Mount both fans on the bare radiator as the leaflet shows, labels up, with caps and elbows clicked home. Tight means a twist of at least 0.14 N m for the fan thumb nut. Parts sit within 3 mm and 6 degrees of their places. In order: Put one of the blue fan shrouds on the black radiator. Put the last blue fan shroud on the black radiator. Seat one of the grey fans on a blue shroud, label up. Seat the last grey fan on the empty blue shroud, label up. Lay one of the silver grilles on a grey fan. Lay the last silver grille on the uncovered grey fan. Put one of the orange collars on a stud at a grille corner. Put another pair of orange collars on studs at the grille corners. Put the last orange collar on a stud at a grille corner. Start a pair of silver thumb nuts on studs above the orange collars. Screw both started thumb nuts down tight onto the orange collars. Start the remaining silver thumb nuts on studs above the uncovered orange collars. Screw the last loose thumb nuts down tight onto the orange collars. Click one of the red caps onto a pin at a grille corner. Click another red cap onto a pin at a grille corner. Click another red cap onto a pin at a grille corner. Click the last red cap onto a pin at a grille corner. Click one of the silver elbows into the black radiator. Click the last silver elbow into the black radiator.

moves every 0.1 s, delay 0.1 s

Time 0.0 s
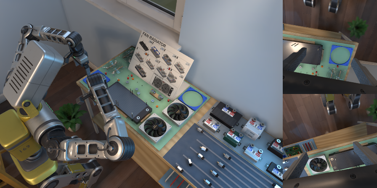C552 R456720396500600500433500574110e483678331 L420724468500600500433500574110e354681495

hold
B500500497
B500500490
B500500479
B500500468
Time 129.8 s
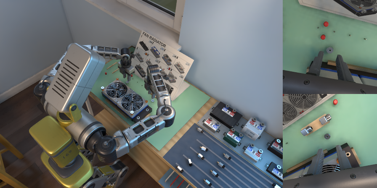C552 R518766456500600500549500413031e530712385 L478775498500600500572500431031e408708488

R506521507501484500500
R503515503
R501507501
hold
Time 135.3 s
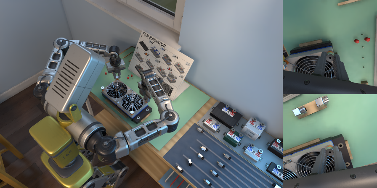C552 R510766447500600500554500416017e533713379 L463766493500600500597500525019e392700491

R500501500500558500500 L500501501500559500500e500501500
R500501500499558500500e501498500 L500501501500560500500
R500501500499558500500 L500501501500560500500
R500501500500558500500 L500501501500559499500
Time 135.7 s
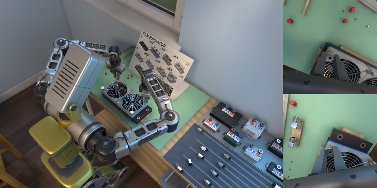C552 R510766447500600500472500404017e533713379 L462766493500600500582500442019e391701491

R500501500500558500500 L500501501500559500500
R500501500500558500500e500499501 L500501501500559500500
R500501500500558500500 L501501501500560500500
R500501500500558500500 L501501500500560500500
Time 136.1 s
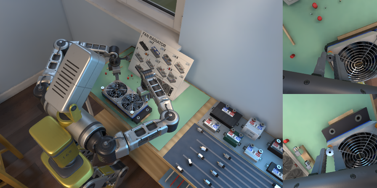C552 R510766447500600500410501457017e533713379 L462766493500600500509500400019e391703491

R500501500500558500500e500500501 L501501500500559500500
R500501500500558500500 L501501500500559500500
R500501500500558500500 L501501500500560500500e500500500
R500501500500558500500 L500501499500560500500
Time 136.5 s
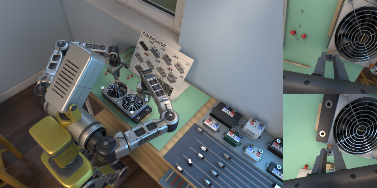C552 R510766447500600500408500539017e533713379 L462767493500600500430500428019e391704492

R500501500500558500500e500499501 L500501499500560500500
R500501500500558500500 L500501499500559500500
R500501500500558500500 L500501499500559500500
R500501500500558500500e501499500 L500501499500560500500
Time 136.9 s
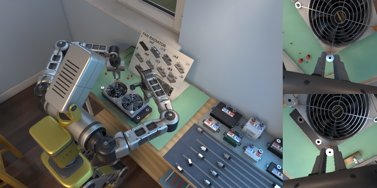C552 R510766447500600500468500595017e533713379 L463767494500600500400500506019e391705492

R500501500500558500500 L500501499500560500500
R500501500500559500500 L499501499500559500500
R500501500500559500500 L499501499500559500500e500500500
R500501500500550500510 L499501499500552501510
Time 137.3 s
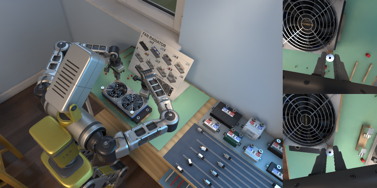C552 R510766447500600500550500586017e533713379 L463767493500600500440500580019e391706492

R500501500500510500500e501498499 L499501500500511501508
R500500500500466500500 L500500500500467500500
R500499500500444500500 L500499500500444500500
R500500500500439500500 L500499500500439500500
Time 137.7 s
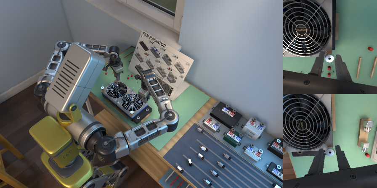C552 R510767447500600500547500588027e533713379 L462767493500600500438500579027e391706492

R500500500500439500500e501498500 L500500500500439500500e499497500
R500500500500439500500 L500500500500439499500
R501499500500439500500 L500500500500439500500
R500500500500439501500 L500500500500439500500e501495499
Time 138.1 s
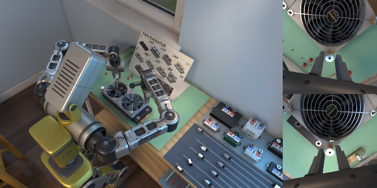C552 R510767447500600500461500592027e533712379 L462767493500600500400500502027e391705492

R500500500500439501500e500499501 L501500499500439500500
R500500500500439500500 L500500500500439500500
R500499500500439500500 L500500500500439500500
R500501500500439500500e500500500 L500501500500439500500
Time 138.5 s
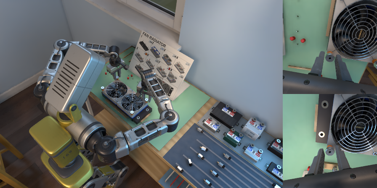C552 R510766447500600500404500528027e533713379 L463767493500600500436500423027e391703491

R500500500500439500500 L500500500500439500500
R500500500500439500500 L500500500500439500500
R500500500500439500500e500499501 L500500500500439500500
R500500500500439500500 L500500500500439500500
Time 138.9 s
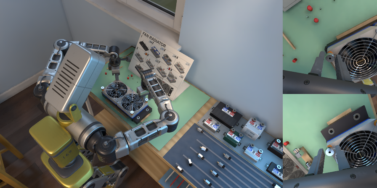C552 R510767447500600500418500443027e533713379 L463767493500600500519500402027e391703491

R500500500500439500500 L500500500500439500500
R500500500500439500500e500499499 L500500500500439500500e501494499
R500500500500439500500 L500500500500439500500
R500500500500439500500 L500499500500439500500
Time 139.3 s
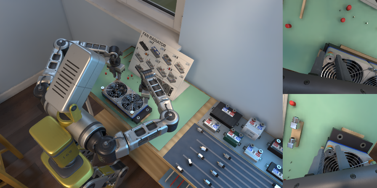C552 R510767447500600500482500402027e533713379 L463767493500600500583500443027e391702491

R500500500500439501500e501500498 L500500500500439500500
R500500500500439501500 L500500500500439500500
R500500500501439500500 L500500500500439500500
R500501500501439500500e501499500 L500500500500439500500
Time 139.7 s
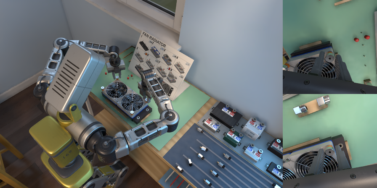C552 R510767447500600500573500432027e533713379 L463767493500600500592500539027e391700491

R500500500500439500500 L500500500500439500500
R500499500500443500500 L500500500500443500500e502495499
R500500500500464500500 L500500500500464500500
R500500500500486500500 L500500500500486500500
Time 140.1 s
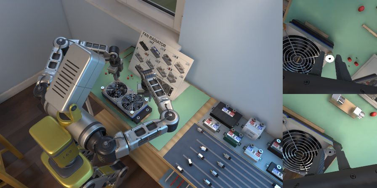C552 R510766447500600500600500508027e533713379 L463767493500600501533499594027e391699491

hold
hold
R500500500500525500485 L500500500499525500486
R500500500500550500500 L500500500500550500500
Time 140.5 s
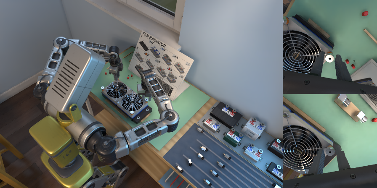C552 R510767447500600500599500513027e533713379 L463767493500600501528499596027e392698491

R500501500500560500500e501499499 L500500500500560500500
R500501500500561500500 L500500500500561500500e500501500
R500500500500561500500 L500500500500561500500
R500500500500561500500 L500500500500561500500
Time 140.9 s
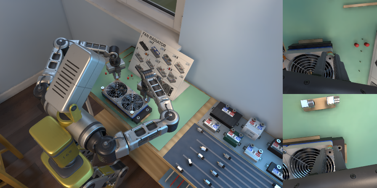C552 R510767447500600500572500430018e533712379 L463767493500600500593500537019e391700491

R500500500500561500500 L500500500500561500500
R500501500500561500500e500498501 L500500500500561500500
R500500500500561500500 L500500500500561500500
R500500500500561500500 L500500500500561500500
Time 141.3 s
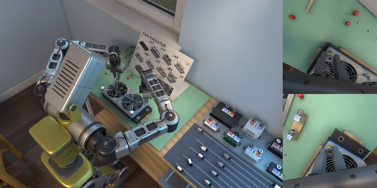C552 R510767447500600500502500400018e533713379 L463767493500600500592500462019e391701491

R500500500500561500500 L500500500500561500500
R500501500500561500500e500499501 L500500500500561500500e499500500
R500501500500561500500 L500500500500561500500
R500500500500561500500 L500500500500561500500
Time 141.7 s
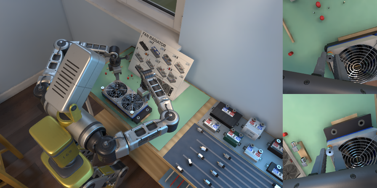C552 R510767447500600500417501444018e533713379 L463767493500600500518500402019e391703491

R500500500500561500500e500500501 L500500500500561500500
R500501500500561500500 L500500500500561500500
R500501500500561500500 L500500500500561500500
R500500500500561500500e500499500 L500500500500561500500e499500500
